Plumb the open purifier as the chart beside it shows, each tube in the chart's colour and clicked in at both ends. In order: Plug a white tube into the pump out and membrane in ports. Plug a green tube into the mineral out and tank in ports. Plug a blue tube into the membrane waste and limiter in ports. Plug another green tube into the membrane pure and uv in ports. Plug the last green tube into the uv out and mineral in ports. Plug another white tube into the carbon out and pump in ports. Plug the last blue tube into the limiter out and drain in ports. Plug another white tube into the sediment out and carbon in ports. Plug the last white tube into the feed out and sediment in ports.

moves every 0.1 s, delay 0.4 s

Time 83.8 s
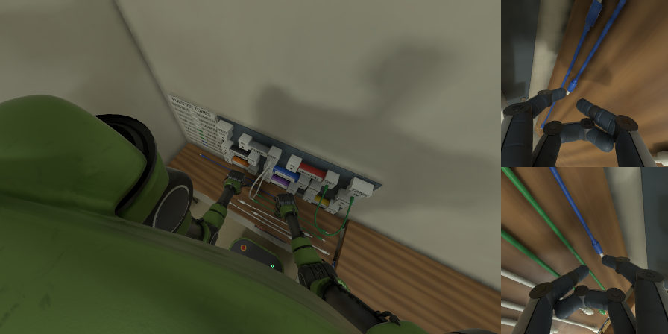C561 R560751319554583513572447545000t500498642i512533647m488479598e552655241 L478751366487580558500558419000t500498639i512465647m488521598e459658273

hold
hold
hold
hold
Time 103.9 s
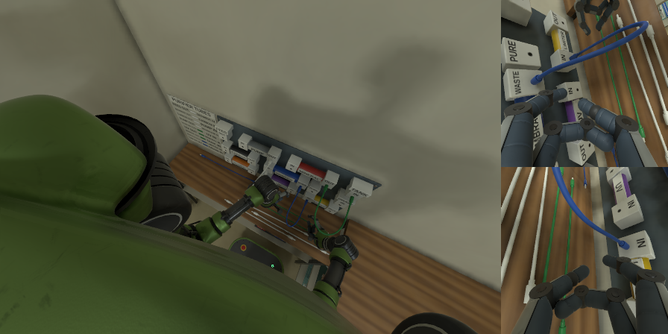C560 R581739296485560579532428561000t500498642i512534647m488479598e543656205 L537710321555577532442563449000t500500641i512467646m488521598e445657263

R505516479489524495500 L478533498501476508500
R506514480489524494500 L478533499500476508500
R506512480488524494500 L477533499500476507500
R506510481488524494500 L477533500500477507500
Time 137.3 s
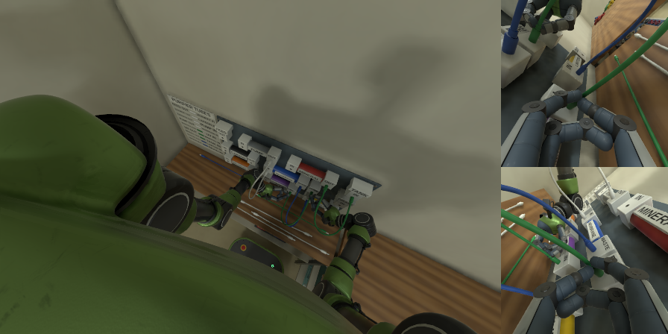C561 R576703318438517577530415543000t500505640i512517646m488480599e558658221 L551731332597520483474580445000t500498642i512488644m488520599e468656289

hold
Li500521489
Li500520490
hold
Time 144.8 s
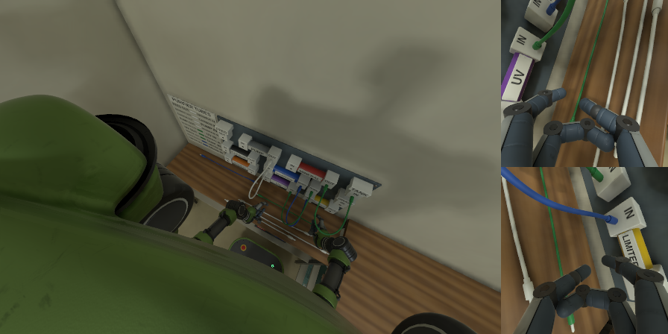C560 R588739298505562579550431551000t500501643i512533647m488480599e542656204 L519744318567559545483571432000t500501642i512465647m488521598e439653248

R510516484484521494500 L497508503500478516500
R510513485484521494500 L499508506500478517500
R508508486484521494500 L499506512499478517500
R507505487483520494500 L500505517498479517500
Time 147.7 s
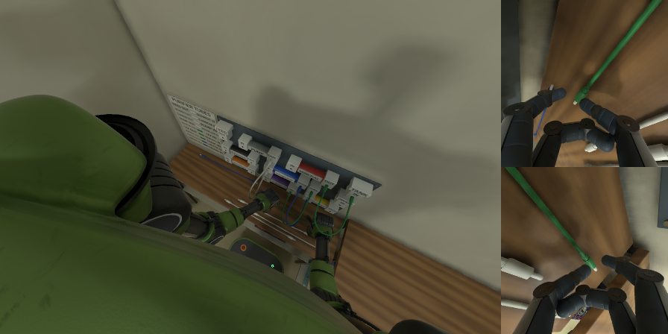C561 R600753289555583510573447543000t500501642i512533647m488480599e555658219 L517754338486580558499559419000t500501642i512465647m488521598e463658275

hold
hold
Rt500500499
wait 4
Lt500495497
hold
hold
hold
Lt500498499
hold
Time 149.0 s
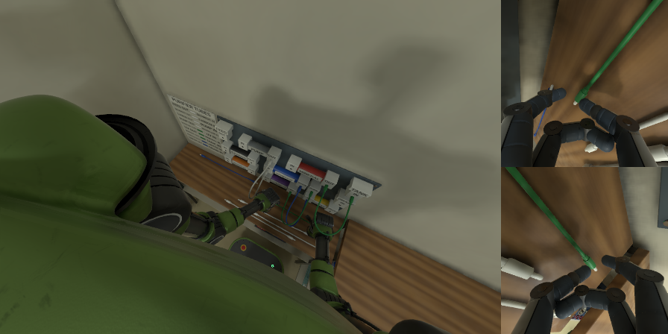C561 R600753289555583510573447543000t500500641i512533647m488479598e555658219 L517754338486580558499559419000t500499640i512465647m488521598e463658275

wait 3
R501504499 L501504499500498500500
R502509500499500499500 L501509499500497500500
R503513500 L502513499500497500500
R502514501 L501514499
R501513501 L501513499
R500511499 L500511499
L499507499
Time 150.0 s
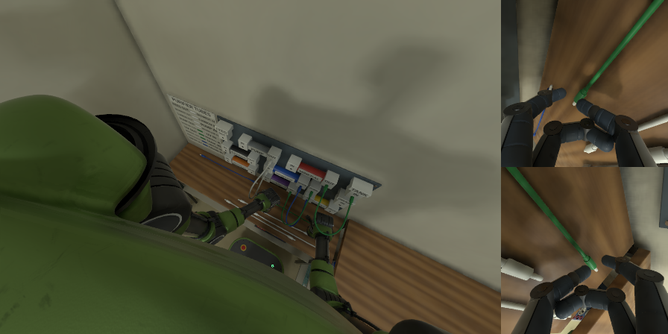C561 R601755289555583510573446543000t500500641i512533647m488479598e556658221 L518756338485580558500559419000t500498639i512465647m488521598e465658277

hold
Lt500499500
Rt500498502
Rt500497503 Lt500499501
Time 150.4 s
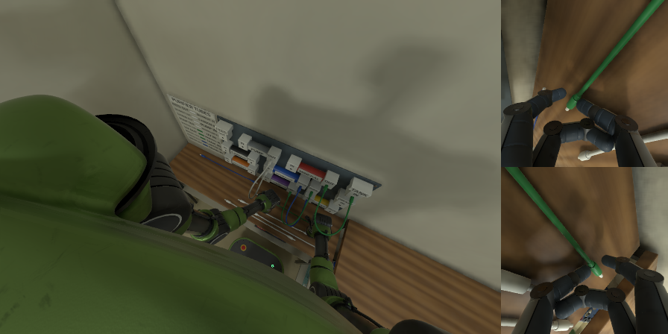C561 R601759289556583510572446543000t500501640i512533647m488479598e557658223 L518759338484580558501559419000t500497639i512465647m488521598e467657278

Rt500496504 Lt500500502
Rt500495504
Rt500494504 Lt500501502
Rt500493504 Lt500502502
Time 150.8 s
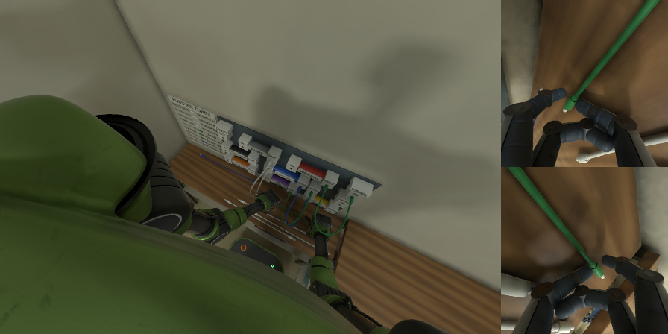C560 R601759289555583510572446543000t500502639i512533647m488479598e557658223 L518760338485580558501559419000t500496638i512465647m488521598e467657278

Rt500492503 Lt500503501
L499499501t500504501
Rt500491502 Lt500504500
R500502499 L498500500t500504500
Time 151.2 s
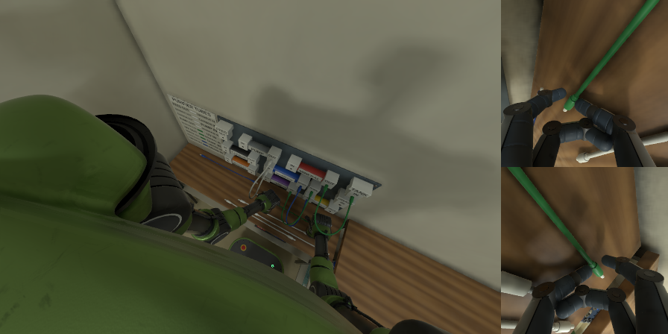C560 R601759290556583510572446543000t500502641i512533647m488479598e557658223 L518759338485580558501559419000t500495639i512465647m488520598e468657279

L498502500
Rt500492504 Lt500501501
Rt500493506 L499501499t500500502
Lt500499504
Rt500494507 Lt500499504
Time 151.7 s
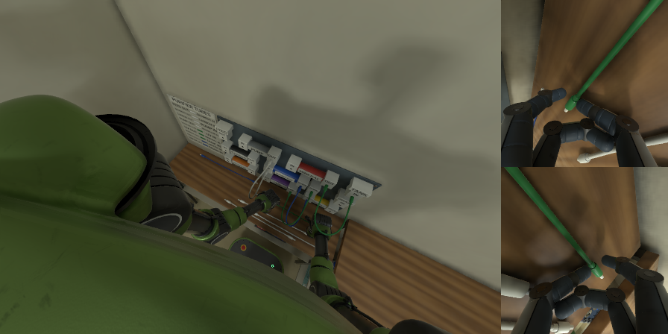C560 R601759290556583510572446543000t500500639i512533647m488479598e557658223 L518760338485580558501559419000t500497637i512465647m488521598e467657278

Rt500494506 Lt500500504
R500503499t500494505
Rt500490505i500485500 Lt500502501
Rt500490503i500474495
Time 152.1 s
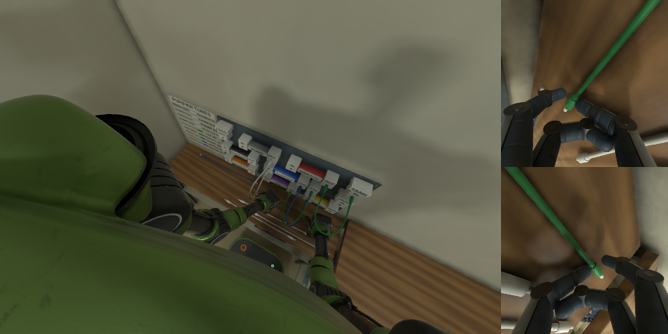C560 R601759290556583510572446543000t500501641i512533647m488479598e557658223 L518759338485580558501559419000t500495639i512465647m488520598e468657279

Rt500504495i500474494
Ri500475492
Ri500474490
Rt500504496i500474488
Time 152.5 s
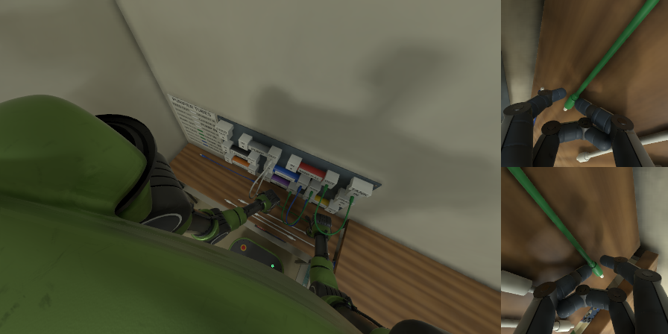C560 R601758290556582510572446543000t500501641i512518646m488480599e557658223 L518759338485580558501559419000t500495640i512465647m488519599e468657279

hold
hold
Rt500505496i500477489
hold
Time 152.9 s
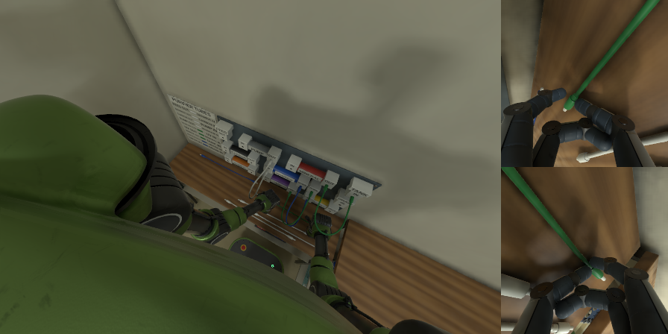C560 R601759290556582510572446543000t500501640i512515645m488479598e557658223 L518759338485580558501559419000t500495640i512465647m488519599e467657278

hold
Lt500508504i500503500
Lt500507503i500519501
Lt500502500i500524497
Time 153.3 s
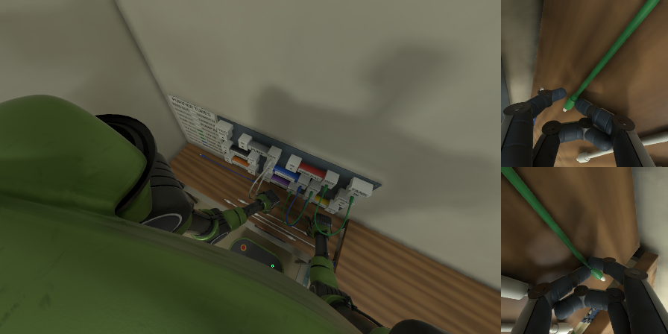C560 R601759290556582510572446543000t500500638i512514645m488478598e557658223 L518759338485580558501559419000t500495640i512465647m488519599e467657278

Lt500496495i500525495
Lt500494493i500527491
Lt500492491i500528487
Lt500490491i500529486
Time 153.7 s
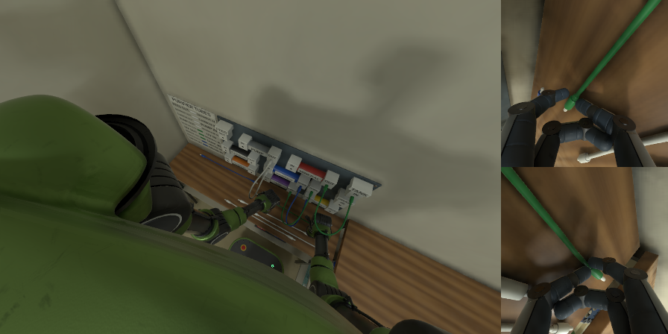C560 R601759290556582510572446543000t500500638i512514645m488478598e557658223 L518759338485580558501559419000t500496639i512478647m488520598e467657278

Lt500487492i500529486
Lt500484492i500528486
Lt500481492
Lt500479491
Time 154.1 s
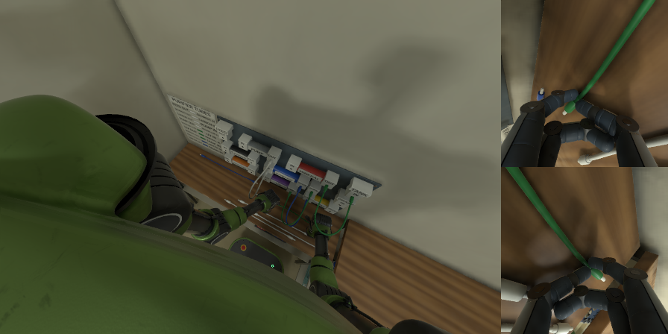C561 R601759290556582510572446543000t500500638i512514644m488478598e557658223 L518760338485580558501559419000t500497636i512483646m488521598e467657278

hold
hold
hold
R498494497 L499493500
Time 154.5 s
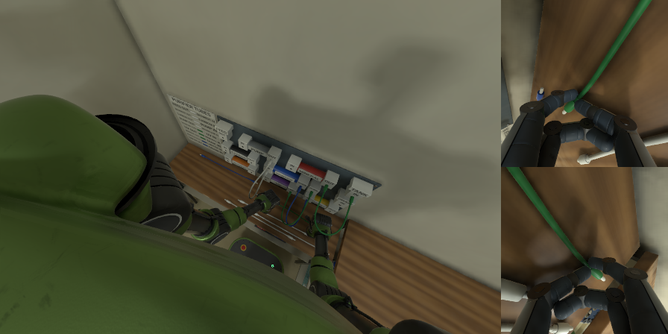C560 R601759290556582510572446543000t500500638i512514644m488478598e557658223 L518760338485580558501559419000t500494638i512481647m488520598e467657278

R497486496 L499485499
R496475495 L499474497
R495467494 L497467493
R491465487 L493465485
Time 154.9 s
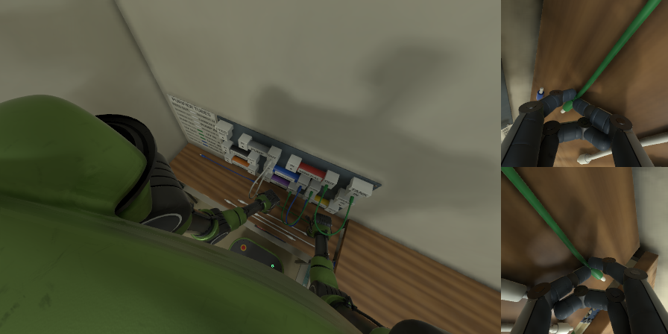C561 R601759290556582510572446543000t500500638i512513644m488478598e557658223 L518759338485580558501559419000t500493640i512480647m488518599e467657278

R486468479500501500500 L488468477
R481476468 L483476467
R476484459 L478484459
R473491453500499500500 L474492453
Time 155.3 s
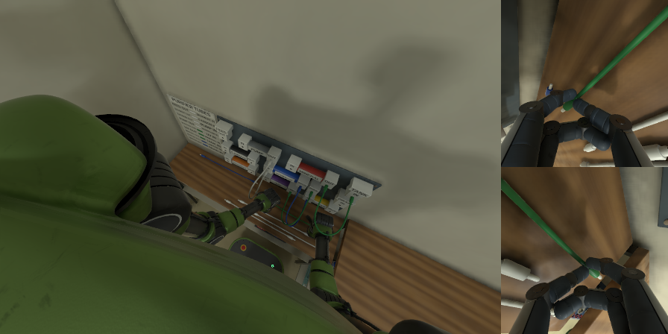C561 R600750288555583510573446543000t500498639i512510644m488478598e554658216 L517751336485580558501558419000t500493640i512480647m488518599e461658274

R471494452501498500500 L472497452500501499500
R471491458502496500500 L473500457500504498500
R472485467504493501500 L476501466500507496500
R474476481506489502500 L481502479500512493500
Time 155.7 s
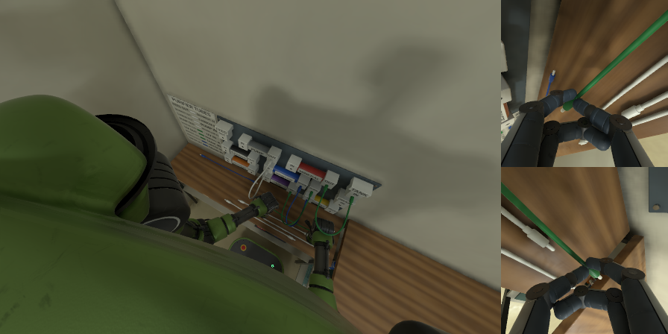C561 R593744277555583509573447543000t500498639i512510644m488478598e550657203 L511745325485580558501559419000t500493640i512480647m488518599e450658267

R476468493508485503500 L485503490499516491500
R476462505510481503500 L490503500499520489500
R476458511511479504500 L493502506499522488500
R475456516512477504500 L497501509499522487500
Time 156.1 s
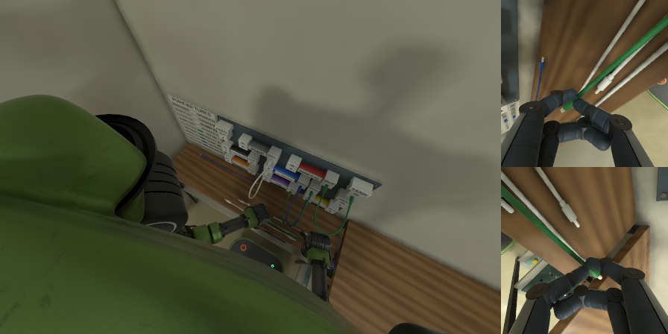C560 R584739266553583517570446547000t500498639i512510644m488478598e548653188 L503745314493581559497559419000t500493640i512480647m488518599e438655263

R474456518512477505500 L499499511500522487500
R472457521512477505500 L502497511500522487500
R471459522512477505500 L504496511500522487500
R469460524512477505500 L506494511500522486500
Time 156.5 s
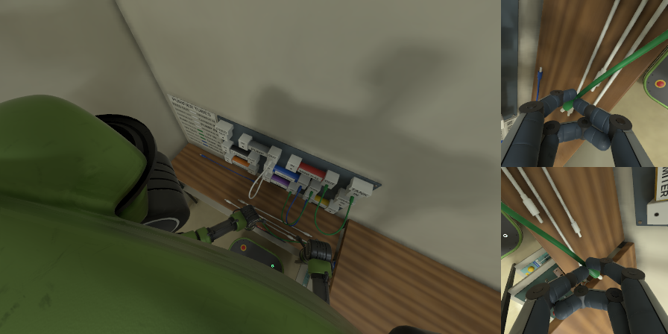C560 R577728269545582535562443554000t500498639i512510644m488478598e548648177 L502746315514581557487558420000t500493640i512481647m488518599e432652255

R468462526512477506500 L509493512500522486500
R467463527512477506500 L511492514500522486500
R467465529512477506500 L513491516500522486500
R468466531512477506500 L513491518500522485500
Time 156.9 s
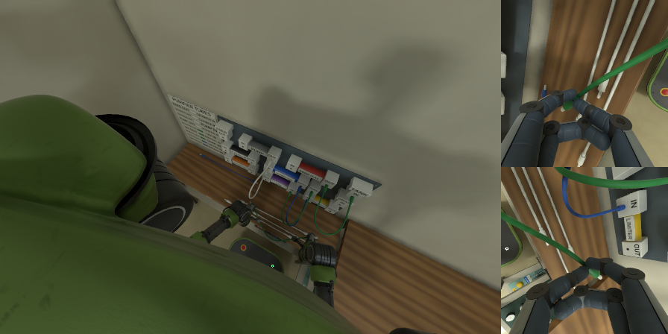C560 R568715276530578555551439560000t500498639i512510644m488478598e549646172 L503745318538578550477560424000t500493640i512481647m488518599e436651246

R470467533511477506500 L514490519500522484500
R473468535511477506500 L512491520500521484500
R475469537511477506500 L510491520501521484500
R478470537510478507500 L507491519501520483500
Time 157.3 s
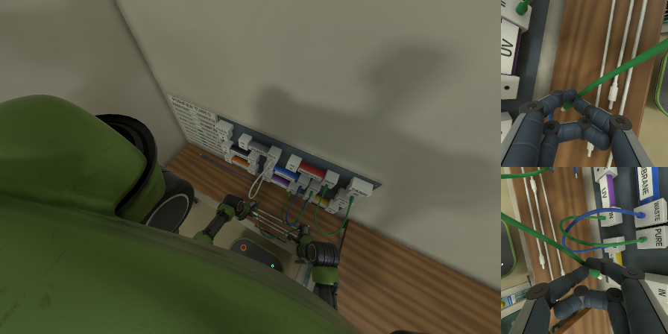C560 R556702287507571571538433564000t500498639i512510644m488478598e551646173 L508742323562569537469565430000t500493640i512481647m488518599e445653245

R481470538510478507500 L503491518501520482500
R484470537510479507500 L500491517501519482500
R486471537510479506500 L497492516502519481500
R487472536510479506500 L495492516502518481500
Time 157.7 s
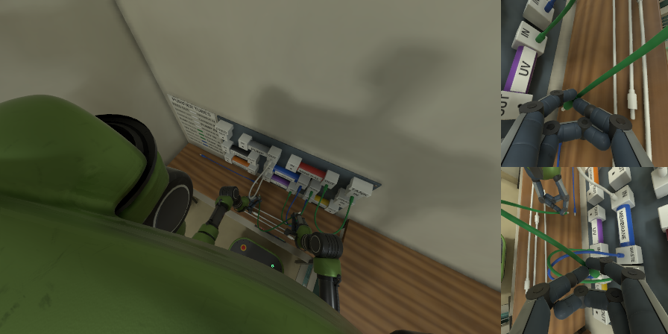C560 R548692298484562577527428564000t500498639i512510644m488478598e551650180 L512739329580556521466571438000t500493640i512481647m488518599e453656252

R488472536510479506500 L494492515503518481500
R491473536509480506500 L495492515503517481500
R493475535508481506500 L496492516503516482500
R498479534507484505500 L499492518502513485500
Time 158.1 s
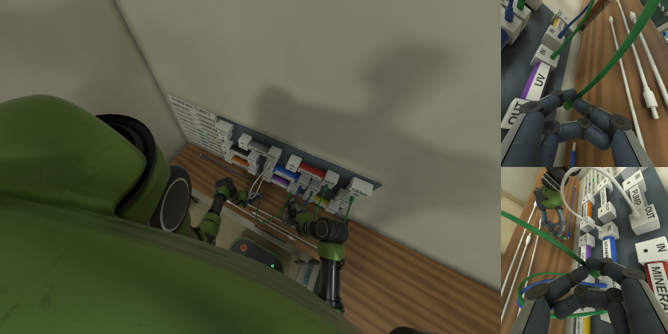C560 R543684308465553577519424562000t500497639i512510644m488478598e550654192 L511736333591541506469577445000t500493640i512481647m488518599e458658264

R502483532506487504500 L502493520502510489500
R506489528 L506495520501507493500
R508494523 L508497518
R506497514501498500500 L507498512
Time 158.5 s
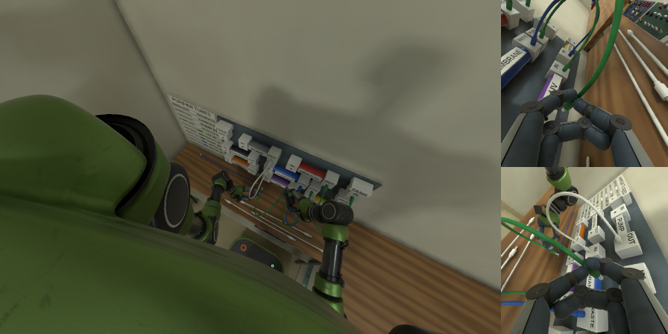C561 R540676319446544572512419558000t500497640i512509644m488478598e553657207 L510734337597522491476584452000t500493640i512481647m488518599e459658279

R504498507 L504499506
hold
hold
hold
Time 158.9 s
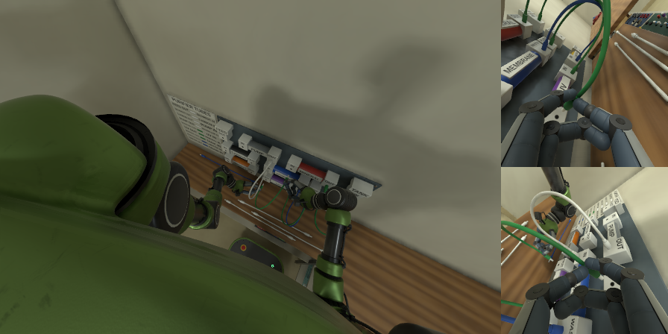C561 R542674327441540570510418556000t500497640i512509643m488478598e555658217 L512732343598516485479586454000t500493640i512481647m488518599e459656290

hold
hold
hold
R501500499
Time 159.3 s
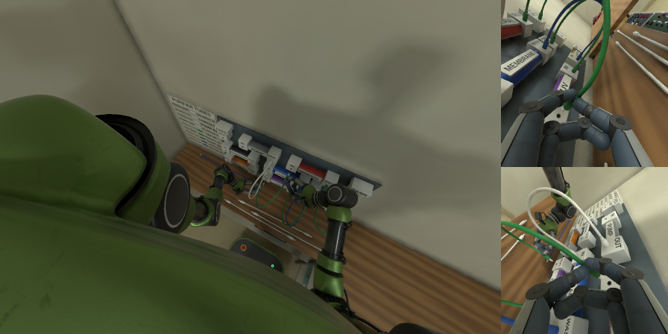C561 R542673328440540569509417556000t500497640i512509643m488478598e555658218 L513732344598516485479586454000t500493640i512481647m488518599e459656291

L500499499500500499500
hold
hold
hold
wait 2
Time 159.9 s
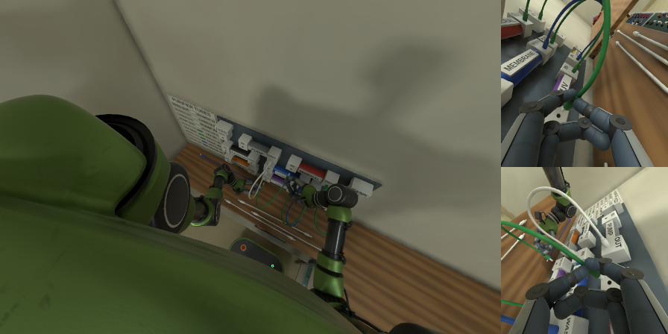C561 R543673328440540569509417556000t500497640i512509643m488478598e555658218 L513732344598516485479586454000t500493640i512481647m488518599e459656291

hold
hold
hold
hold
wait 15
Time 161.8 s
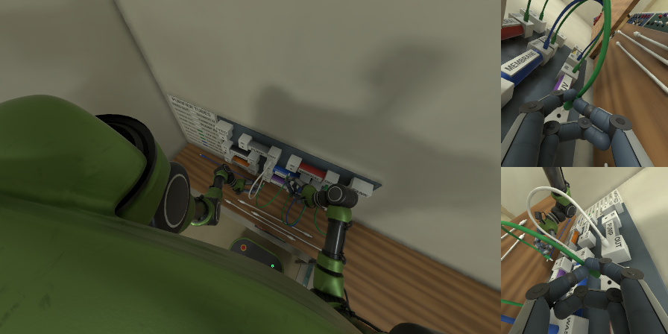C561 R543673328440540569509417556000t500497640i512509643m488478598e555658218 L513732344598515485479586454000t500493640i512481647m488518599e459656291

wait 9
R501497503497501502500 L502500503500499501500
R503496508495502503500 L505500506499498501500
R505495511495502503500 L507500509
R506497513496501503500 L507500511
R506498512 L507500511
R506499510 L506499510
R504499506 L504499507
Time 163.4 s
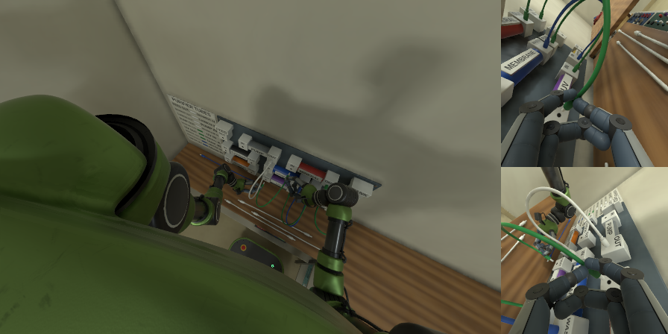C561 R543673330440541569511419558000t500497640i512509643m488478598e556658222 L514732345598516486479586453000t500493640i512481647m488518599e460656293

hold
hold
hold
hold
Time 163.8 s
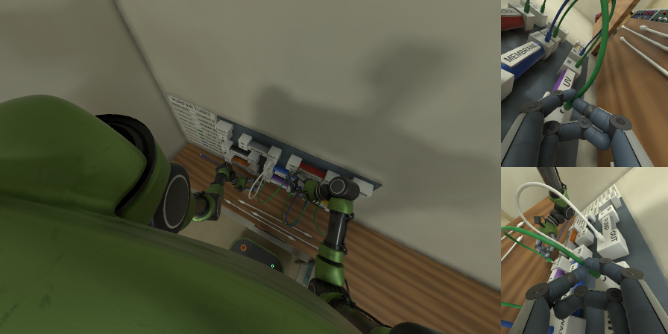C561 R545673333440542568513421560000t500497640i512509643m488478598e557658226 L516733348598516487479585452000t500493640i512481647m488518599e460655297

hold
hold
hold
R500499499
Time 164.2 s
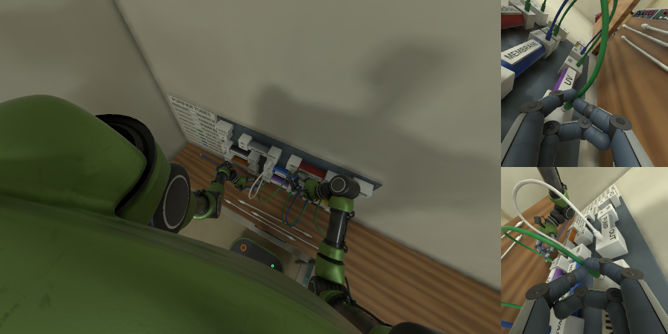C561 R545672334440542568513421560000t500497640i512508643m488478598e558658226 L516733349598516487479585452000t500493640i512481647m488518599e460654298

hold
hold
hold
hold
hold
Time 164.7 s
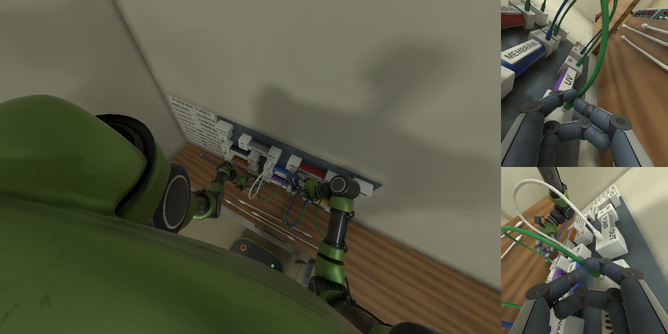C561 R545672334440542568513421560000t500497640i512508643m488478598e558658226 L516733349598516487479585452000t500493640i512481647m488518599e460654298

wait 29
R502499501 L502499502
R504499504 L503499505
R506498507 L505498508
R507499510 L506499511
R508499513 L508499514
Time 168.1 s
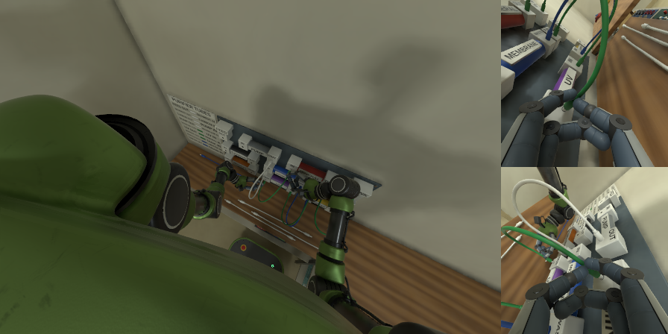C561 R545672334440542568513421560000t500497640i512508643m488478598e558658227 L516733349598516487479585452000t500493640i512481647m488518599e460654298

R509500515 L508499516
R510499515 L509499517
R511500517i500486492 L510498519
Ri500485491 L510499518
